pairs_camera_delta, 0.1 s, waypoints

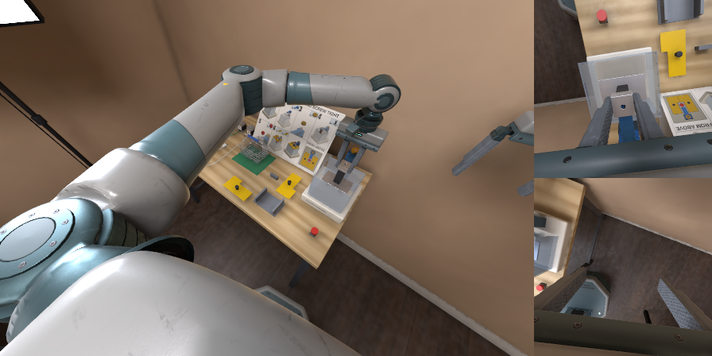R 576 4 459, 0 63 78, 88 37 -30, 128. L 278 -43 638, 0 63 77, -77 -49 40, 36. Base. Head 28 51. Camera 676, 0 -63 -78

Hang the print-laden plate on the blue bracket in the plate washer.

R: position x=+0 y=+0 z=+0 rotation rx=+0.0 ry=+0.1 rz=-0.1 | L: position x=+0 y=-2 z=-2 rotation rx=+0.4 ry=+0.1 rz=+0.0 grip=+16 | base forward=+0 left=-1 turn_left=+0.0 | head pan=-0.3 tilt=-0.2
